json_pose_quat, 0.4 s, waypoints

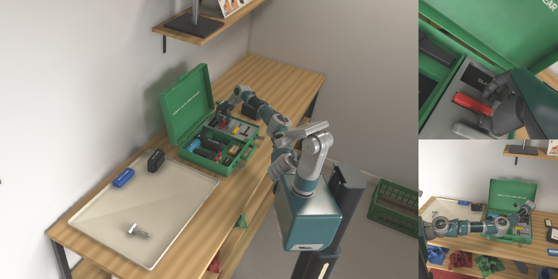R 198 -823 74, -10 12 -99, 79 -59 -15, 26, tips 15 27 124, 23 68 125, 6 68 125, -10 39 65, -22 40 58. Base. Camera 489 841 1284, -10 -77 -62, -99 8 7
{"arm": {"position": [0.198, -0.823, 0.074], "rotation": [0.075, -0.892, -0.445, 0.016], "gripper": 0.026, "thumb": [0.015, 0.027, 0.124], "index": [0.023, 0.068, 0.125], "middle": [0.006, 0.068, 0.125], "ring": [-0.010, 0.039, 0.065], "little": [-0.022, 0.040, 0.058]}, "base": [0.000, 0.000, 0.000]}

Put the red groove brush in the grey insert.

{"arm": {"position": [0.198, -0.823, 0.078], "rotation": [0.077, -0.892, -0.445, 0.018], "gripper": 0.028, "thumb": [0.015, 0.026, 0.124], "index": [0.024, 0.071, 0.126], "middle": [0.006, 0.071, 0.126], "ring": [-0.010, 0.040, 0.065], "little": [-0.021, 0.040, 0.059]}}
